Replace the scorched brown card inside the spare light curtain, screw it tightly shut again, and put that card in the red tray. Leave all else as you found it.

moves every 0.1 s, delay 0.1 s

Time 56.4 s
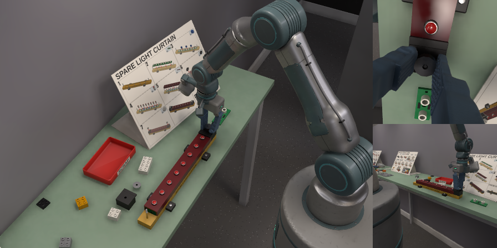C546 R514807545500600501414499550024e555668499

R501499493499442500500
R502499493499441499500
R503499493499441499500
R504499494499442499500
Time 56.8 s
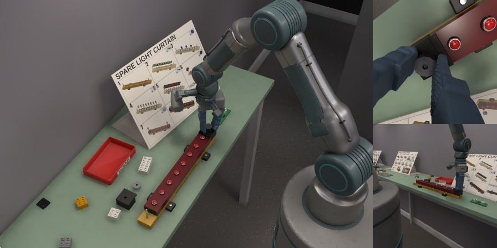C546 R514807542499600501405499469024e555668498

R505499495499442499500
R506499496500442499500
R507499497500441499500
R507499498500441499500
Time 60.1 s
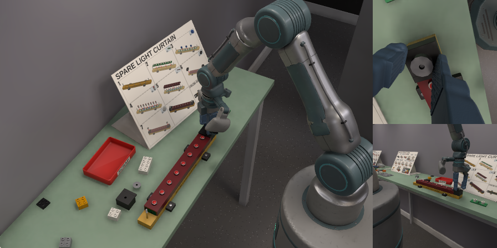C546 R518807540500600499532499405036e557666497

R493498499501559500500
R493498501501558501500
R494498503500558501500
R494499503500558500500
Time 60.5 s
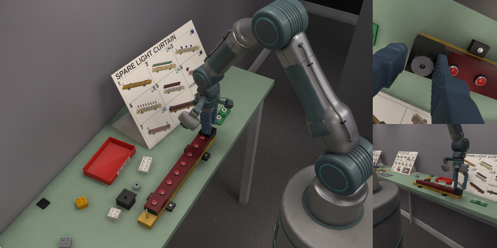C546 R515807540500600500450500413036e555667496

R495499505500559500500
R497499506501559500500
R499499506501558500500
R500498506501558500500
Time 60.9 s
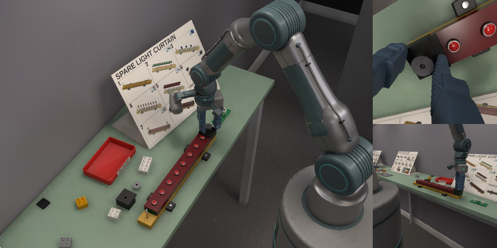C546 R513807543500600500402500480036e554668498

R502498507501558500500
R504499506501558500500
R505499505500558500500
R506499504500559500500
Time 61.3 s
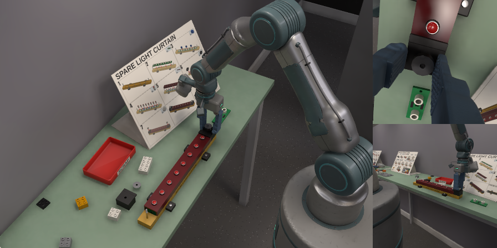C546 R514807546500600499427501568036e555669500

R507499503501559500500
R507499501501558500500
R508498500501558500500
R509498498500558500500
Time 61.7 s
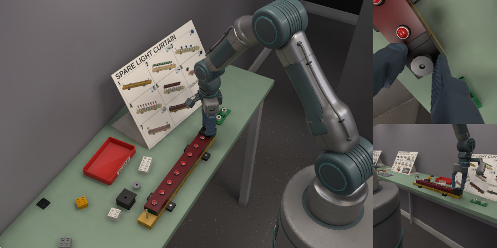C546 R517807547500600500492500600036e556669500

R506499497500546500500
R502499496500523499500
R500499496500506499464
hold
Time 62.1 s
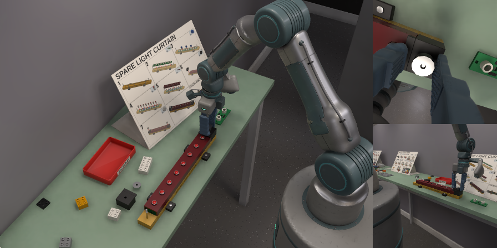C546 R518807546500600499543501590036e557668500

hold
hold
R500498499
hold
hold
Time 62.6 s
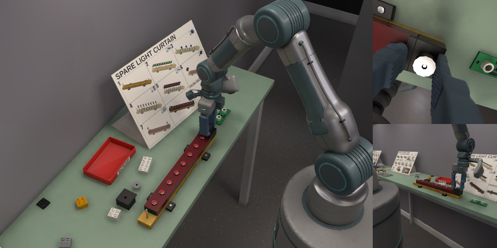C546 R518807546500600499543501590027e557668500

hold
hold
hold
R499499499500487501500
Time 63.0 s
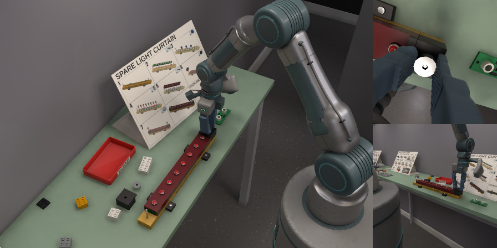C546 R518807546500600500543500590024e557668500

R497499500500465501500
R495498499500448500500
R495498498500442500500
R495499497499442500500
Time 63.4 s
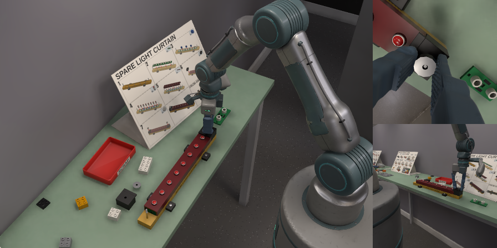C546 R517807546500600500501500600024e556668500

R495498496499442500500
R496498495499441500500
R497498494499441500500
R498498493499442500500
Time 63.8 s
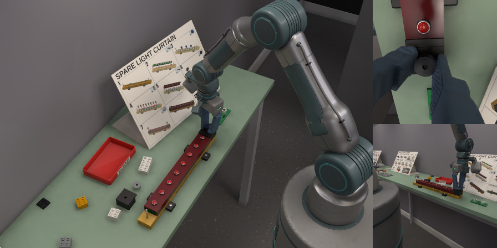C546 R515807545500600501426500567024e555668499

R499498493499442500500
R501498493499442500500
R502498493499441500500
R503498493499441499500
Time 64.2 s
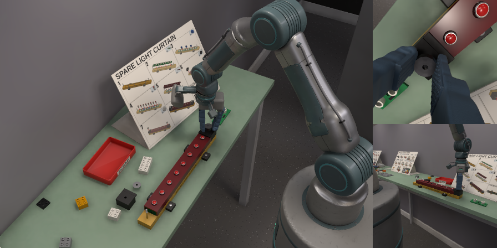C546 R514807543499600501401500490024e555668498

R504498494499442499500
R505498494499442499500
R506499495500442499500
R507499497500441499500
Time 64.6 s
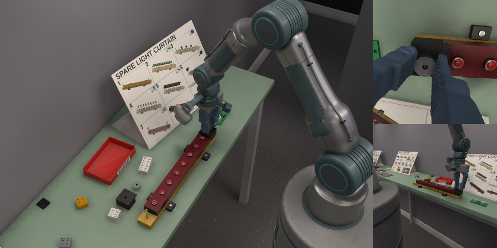C546 R515807541499600500451500413024e556666497

R507499498500441499500
R507499499500442499500
R507499500500442499500
R506499502500442499500
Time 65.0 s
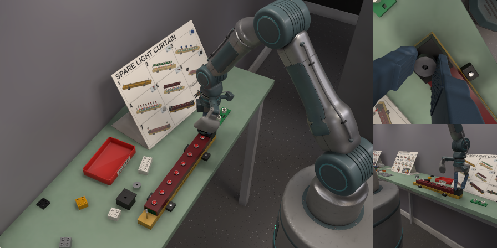C546 R517807540499600500523500403024e557666497

R506498503500441499500
R505499504500441500500
R504499504500442500500
R502499505501442500500
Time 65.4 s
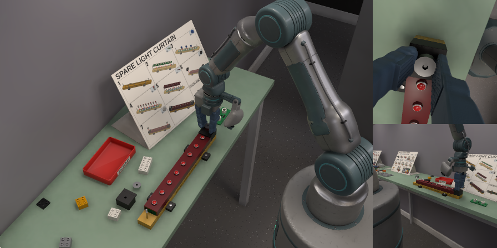C546 R520807542499600499593500462024e558666498

R501499505501442500500
R500499504501454500500
R500499501501477500500
R500499499501494500500
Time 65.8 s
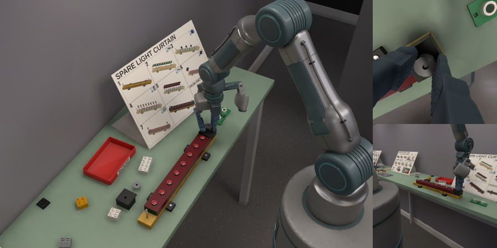C546 R520807544500600499596500528024e558667499

hold
R501499499
R501499499500500500512
hold
hold
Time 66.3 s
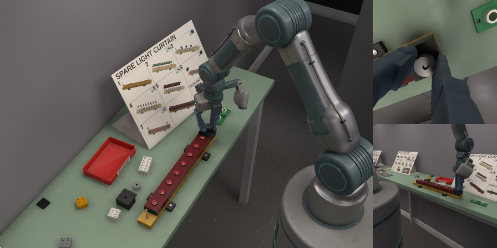C546 R520807544500600499594500534024e558667499

hold
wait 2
R501498499
R503498499
R504498498501512500500
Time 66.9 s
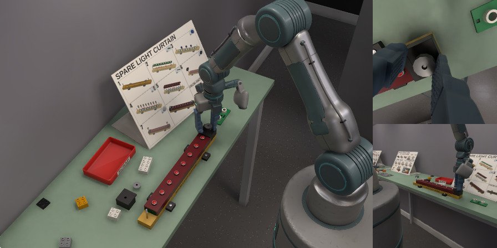C546 R520807544500600499594500534036e558667499

R503499495501535500500
R501499492500552500500
R499499491500558500500
R497498492500559500500
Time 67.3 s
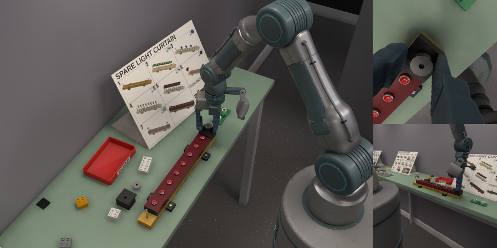C546 R521807543500600500598500481036e558666498

R496498492500559500500
R495499493500558500500
R494499494500558500500
R494499496500558500500
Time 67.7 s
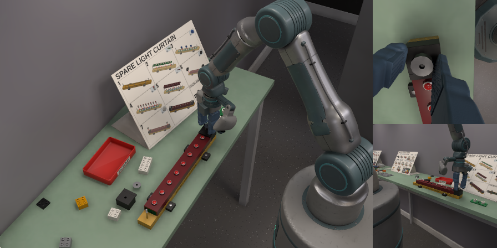C546 R518807540500600500542500409036e557666497

R493498497500559500500
R493499499501559500500
R492499501501558500500
R493499502500558500500
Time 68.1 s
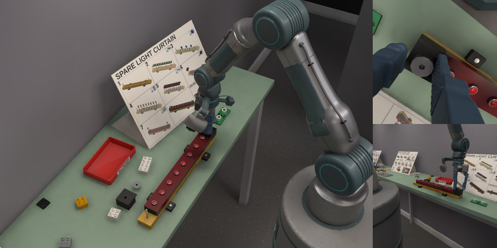C546 R515807540500600500459500409036e555667496

R495498504500558501500
R496498505501558500500
R497498506501559500500
R498499506501559500500
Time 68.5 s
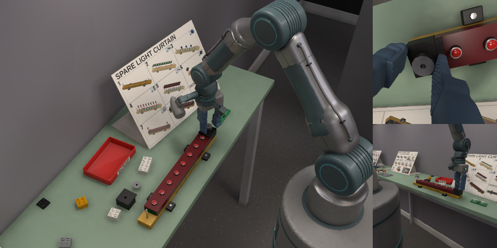C546 R513807542500600500409500460036e555668497

R500499507501558500500
R502499506500558500500
R504499505500558500500
R505498505501558500500
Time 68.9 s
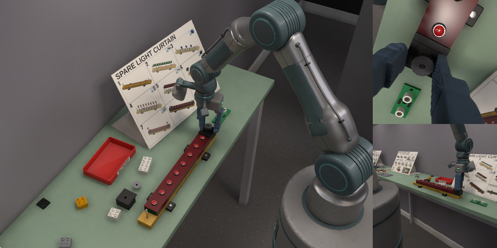C546 R513807545500600499409501542036e554669499

R506498505501558500500
R507499503501559500500
R508499501501559500500
R508498499501558500500
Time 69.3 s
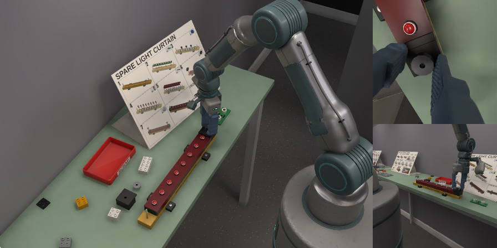C546 R516807547500600500482500598036e556669500

R508498498500558500500
R506499497500546500500
R502499496500523499500
R500499496500506499464
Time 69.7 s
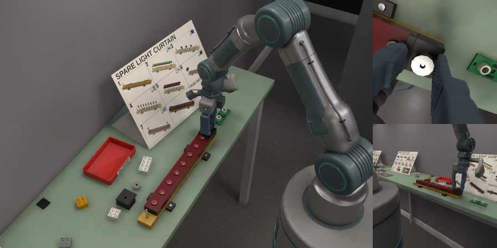C546 R519807547499600500542500591036e557668500

hold
hold
hold
hold
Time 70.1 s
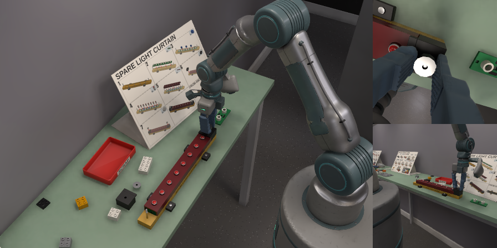C546 R518807546500600500543500590024e557668500

hold
R499499499500487501500
R497498500500465501500
R495499499499448500500
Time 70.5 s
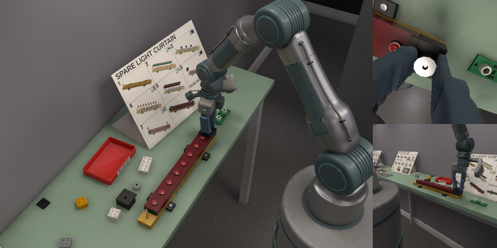C546 R518807546500600500522500598024e557668500

R495499498499442500500
R495499497499441500500
R495498496499442501500
R496498495499442501500
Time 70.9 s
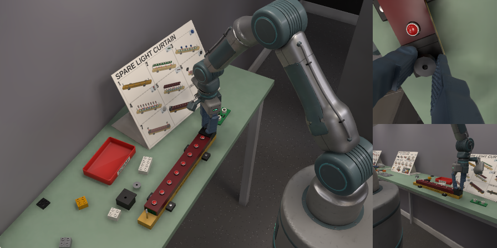C546 R515807546500600500451500587024e556668499

R497498494499442500500
R498498493499441500500
R499498493499441500500
R501498492499442500500
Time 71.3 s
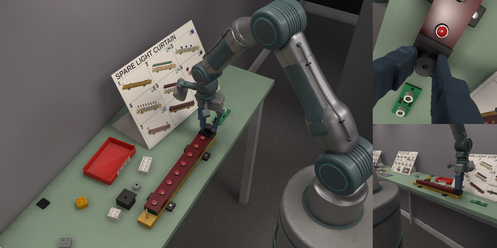C546 R514807544500600501402500521024e555668498

R502498493499442500500
R503498493499441499500
R505498493499441499500
R506498494499442499500
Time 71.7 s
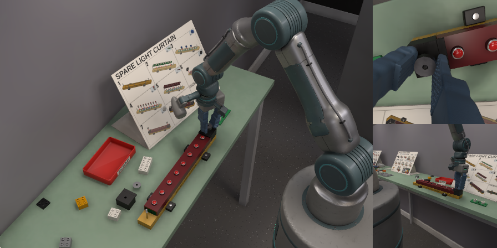C546 R514807542499600500420500440024e555667497

R506499495500442499500
R507499496500442499500
R507499498500442499500
R507499499500441499500
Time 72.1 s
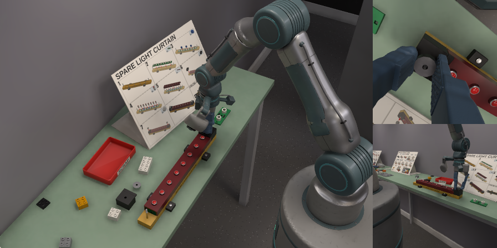C546 R517807540499600500501500400024e557666497

R507498500500441499500
R507498502500442499500
R506499503500442499500
R505499504501442499500
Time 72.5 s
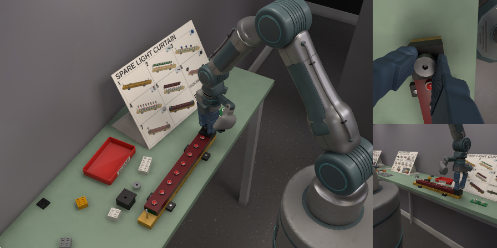C546 R519807541499600499576500435024e558666498

R504499504501442500500
R502499505500441500500
R501499505501441500500
R500499504501454500500
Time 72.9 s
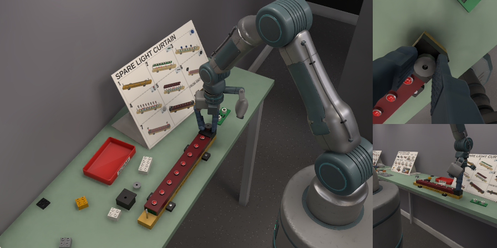C546 R520807544500600499599500514024e558666499

R500499501501477500500
hold
hold
R501499499500500500512
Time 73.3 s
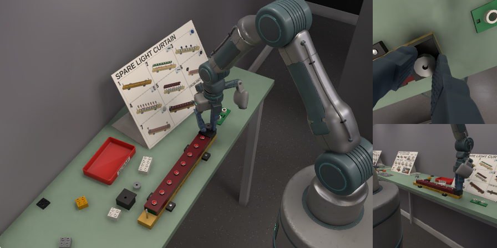C546 R520807544500600500594500534024e558667499

hold
hold
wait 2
R502498499
R504498499501504500500
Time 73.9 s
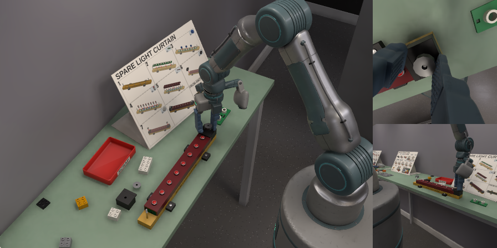C546 R520807544500600499594500534036e558667499

R504498497501524500500
R502498493500545500500
R500498491500556500500
R498498491500558500500
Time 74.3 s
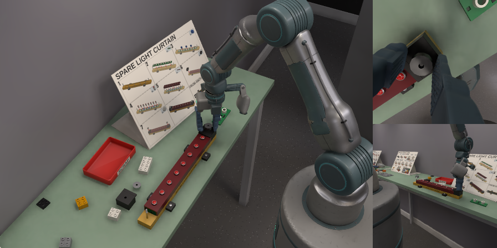C546 R521807543500600500600500502036e559666498

R497499492500558500500
R496499493500559500500
R494499493500559500500
R493499495500558500500
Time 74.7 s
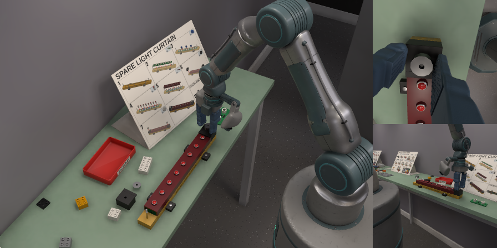C546 R520807541500600500568500427036e558665497

R493499497500558500500
R493499498500558500500
R493498500500559500500
R493498502501559500500
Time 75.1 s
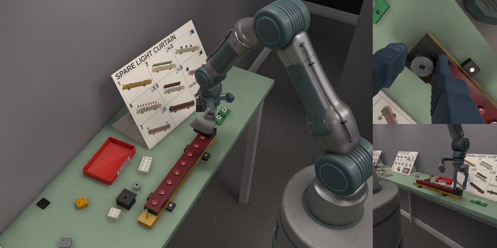C546 R516807539500600499480500402036e556666496

R494498503501558500500
R495499504501558501500
R496499505501558501500
R498499506500558500500
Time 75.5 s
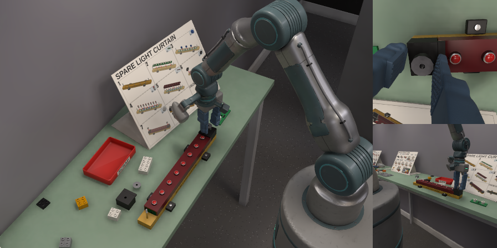C546 R514807541500600500419500441036e555667497

R499499506500559500500
R501498507501559500500
R503498506501558500500
R504498506501558500500
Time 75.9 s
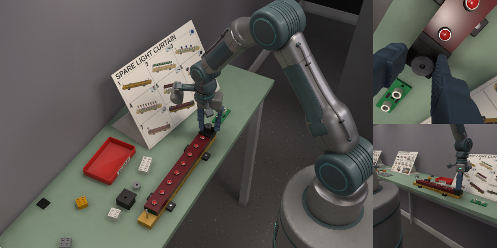C546 R513807545500600500405500532036e555668499

R505499505501558500500
R506499504500558500500
R508499502500558500500
R508498500501559500500
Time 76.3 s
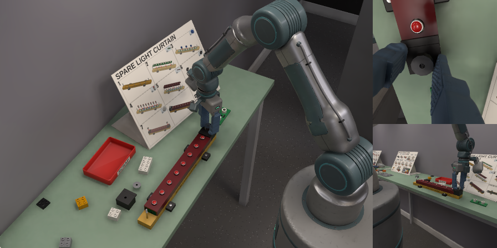C546 R515807547500600499452500587036e556669500

R508498499501559500500
R508499497500554500500
R505499496500535500500
R501499496500513499464
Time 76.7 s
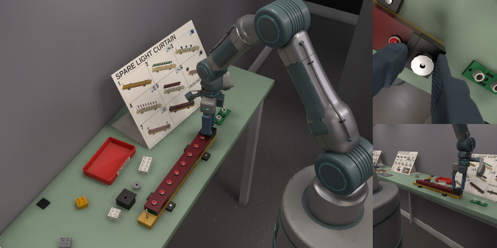C546 R519807547499600500539501592036e558667500

hold
R499499498
R500498498500500500500
hold
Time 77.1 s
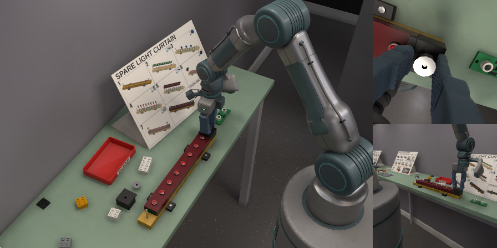C546 R518807546500600500543500590024e557668500

hold
R500498499500496501500
R498498500500476501500
R496498500500455500500
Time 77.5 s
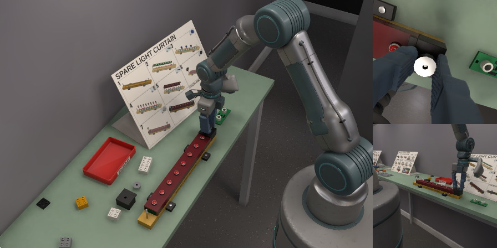C546 R518807546500600500538500592024e557668500

R495498499499444500500
R495498498499442500500
R495498496499441501500
R496497495499442501500
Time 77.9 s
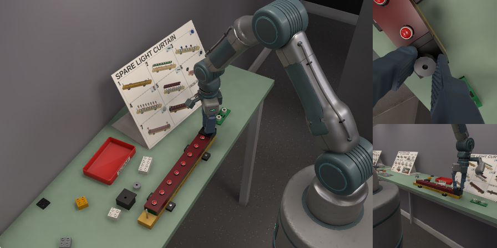C546 R516807546501600500470500595024e556668499

R497497494499442500500
R498497493499442500500
R499497493499441500500
R500497492499441500500
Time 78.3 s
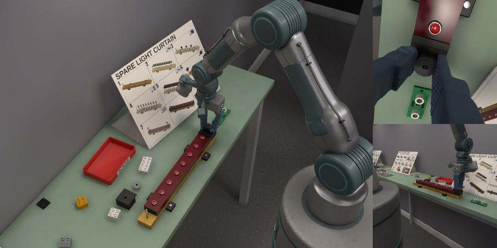C546 R514807545500600501409500541024e555668498

R501497492499442500500
R503497493499442499500
R504497493499442499500
R505497494499442499500
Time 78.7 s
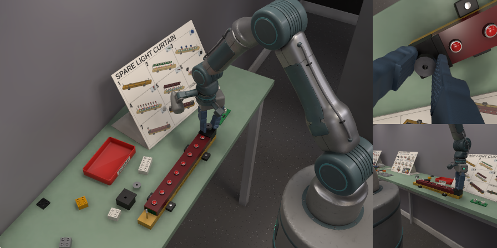C546 R514807542499600500409500459024e555667497

R506497495500442499500
R507497496500441499500
R507496497500441499500
R507496498500442499500
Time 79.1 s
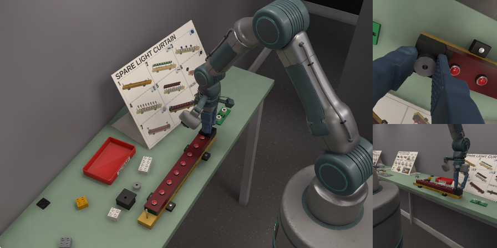C546 R516807540499600500481500402024e557666497

R507496500500442499500
R507496501500442499500
R506496502500442499500
R505496503501442500500
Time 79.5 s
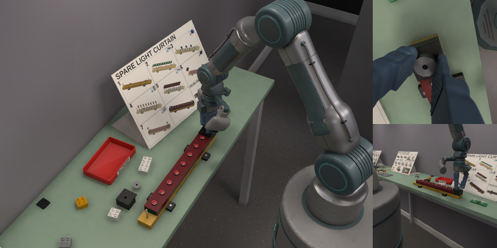C546 R518807541499600499552500414024e557666497

R504496504501441500500
R503496505501441500500
R502496505501442500500
R501496505501446500500
